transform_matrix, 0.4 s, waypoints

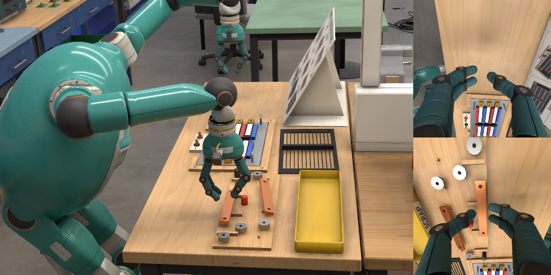R 465 -456 68, 0 2 -100, -100 7 0, 22, tips 0 -20 145, 12 19 147, -12 19 146. L 446 293 125, -1 0 -100, 100 -6 -1, 17, tips 0 17 146, 12 -16 147, -12 -17 147. Base. Camera 575 -1830 779, -10 92 -39, 100 8 -6
right matrix: -0.073 -0.997 -0.001 0.465 -0.997 0.073 0.015 -0.456 -0.015 0.002 -1.000 0.068; gripper: 0.022; thumb: 0.000 -0.020 0.145; index: 0.012 0.019 0.147; middle: -0.012 0.019 0.146
left matrix: 0.064 0.998 -0.006 0.446 0.998 -0.064 0.004 0.293 0.003 -0.006 -1.000 0.125; gripper: 0.017; thumb: 0.000 0.017 0.146; index: 0.012 -0.016 0.147; middle: -0.012 -0.017 0.147
base: 0.000 0.000 0.000

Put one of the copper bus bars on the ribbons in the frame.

right matrix: -0.075 -0.997 -0.002 0.466 -0.997 0.075 0.014 -0.449 -0.013 0.003 -1.000 0.058; gripper: 0.032; thumb: 0.000 -0.026 0.145; index: 0.012 0.024 0.147; middle: -0.012 0.024 0.146
left matrix: 0.064 0.998 -0.006 0.446 0.998 -0.064 0.004 0.293 0.004 -0.006 -1.000 0.125; gripper: 0.016; middle: -0.012 -0.016 0.147
